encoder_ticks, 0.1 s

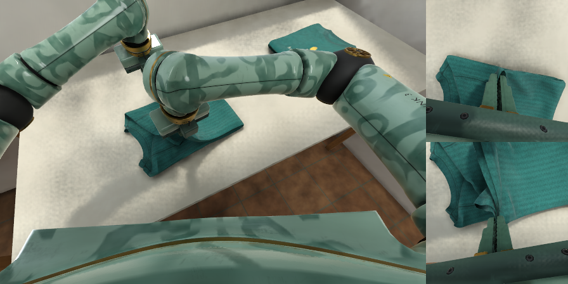R joints 84 6 -84 112 103 -117 112, 384 64 934, 22 12 -97, 49 -87 0, 3. L joints 78 28 -65 88 99 -125 -56, 587 175 936, 23 12 -96, 48 -88 0, 3. Torso joints 294. Base. Camera 148 -3 1310, 46 -2 -89, -5 -100 0
3004,2116,1094,3322,3221,712,3327,3,2937,2361,1303,3050,3177,621,1412,3,294,0,0,2048

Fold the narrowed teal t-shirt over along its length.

3006,2111,1089,3320,3220,710,3332,1,2935,2365,1304,3053,3176,622,1411,0,294,0,0,2048
